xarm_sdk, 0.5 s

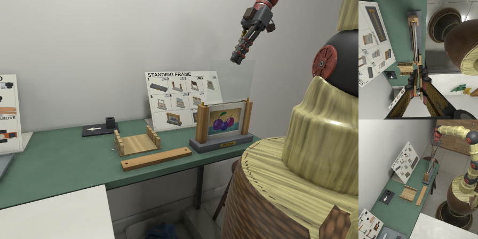R 398 -262 1137, 16 45 -88, -94 33 0, 2. Base. Camera 16 414 1163, 66 -67 -35, -71 -71 3
arm.set_servo_cartesian([398.2, -262.2, 1137.3, 180.0, 28.2, -109.2])
arm.set_gripper_position(14)
base.move(0.0, 0.0, 0.0)

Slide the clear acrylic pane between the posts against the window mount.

arm.set_servo_cartesian([397.2, -261.2, 1123.6, 180.0, 28.2, -109.2])
arm.set_gripper_position(0)
base.move(0.3, 0.0, 0.0)
